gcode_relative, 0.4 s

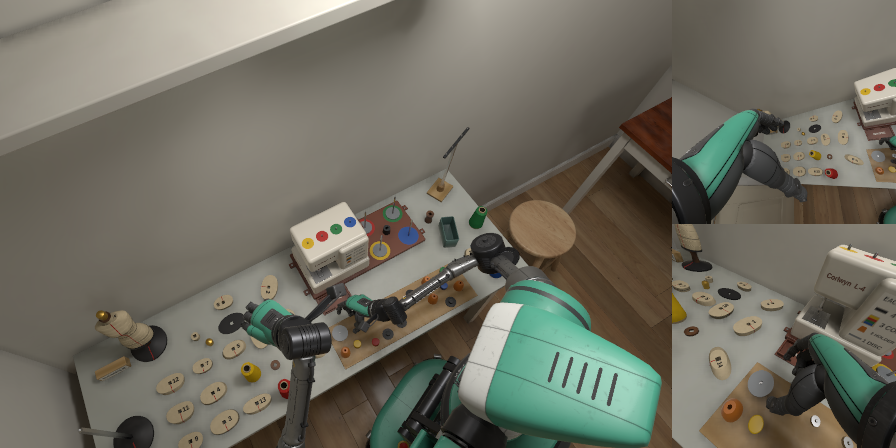R 463 -6 88, 9 40 -91, 98 -21 1, 44, tips 15 6 124, 15 87 125, 6 44 74, -10 41 66, -21 39 60. L 463 206 618, 0 0 -100, -100 0 0, 96, tips 15 12 123, 21 -106 124, 4 -106 125, -13 -107 122, -28 -104 102. Base. Camera 195 312 1507, 32 -36 -88, -79 -62 -4

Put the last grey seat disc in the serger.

T1 G91 G1 X4.1 Y21.8 Z-47.2 A0.0 B0.0 C0.0 S44.1
